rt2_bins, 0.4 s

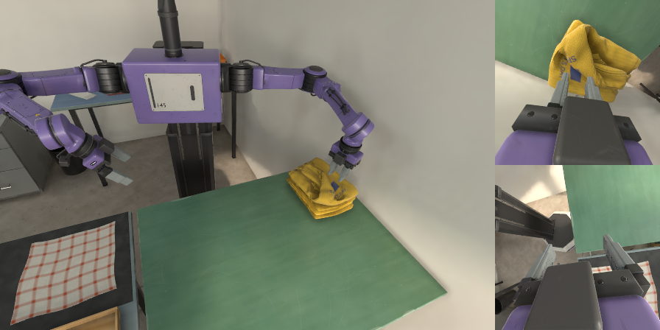R 411 -137 255, -24 52 -82, 96 28 -11, 94. L 388 578 173, -6 -3 -100, -81 -59 6, 33. Base. Camera 1045 164 789, -76 10 -64, 10 99 4

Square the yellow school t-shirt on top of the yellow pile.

0 128 128 128 128 128 128 0 103 121 126 130 126 181 157 128 128 128
